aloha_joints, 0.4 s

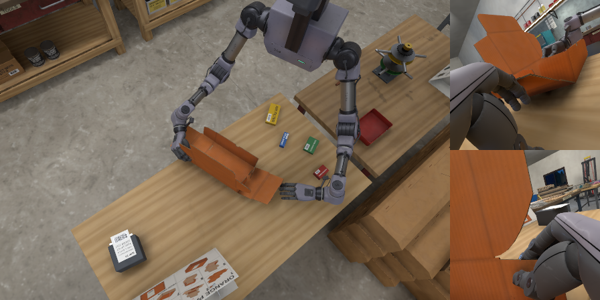R joints 19 15 78 80 -43 -12, 642 -206 861, 28 83 -49, 94 -13 33, 0, tips 17 40 123, 21 53 126, 5 49 124, -11 46 120, -28 47 109. L joints 20 29 72 100 -80 -72, 528 278 837, 10 -60 -80, -41 70 -58, 59, tips 15 -10 124, 24 -84 125, 5 -84 125, -14 -85 122, -36 -85 110. Torso joints 440. Base. Camera 1096 181 2190, -40 -18 -90, -50 87 5
[0.354, 0.515, 1.256, 1.741, -1.404, -1.258, 0.62, 0.015, -0.010, 0.124, 0.024, -0.084, 0.125, 0.005, -0.084, 0.125, -0.014, -0.085, 0.122, -0.036, -0.085, 0.110, 0.332, 0.258, 1.354, 1.390, -0.759, -0.203, 0.00, 0.017, 0.040, 0.123, 0.021, 0.053, 0.126, 0.005, 0.049, 0.124, -0.011, 0.046, 0.120, -0.028, 0.047, 0.109, 0.440, 0.000, 0.000, 0.000]

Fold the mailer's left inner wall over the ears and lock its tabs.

[0.354, 0.516, 1.257, 1.742, -1.405, -1.257, 0.62, 0.015, -0.010, 0.124, 0.024, -0.084, 0.125, 0.005, -0.084, 0.125, -0.014, -0.085, 0.122, -0.036, -0.085, 0.109, 0.317, 0.259, 1.345, 1.473, -0.718, -0.317, 0.00, 0.019, 0.076, 0.103, 0.019, 0.025, 0.110, 0.005, 0.041, 0.119, -0.011, 0.045, 0.120, -0.028, 0.046, 0.108, 0.440, 0.000, 0.000, 0.000]
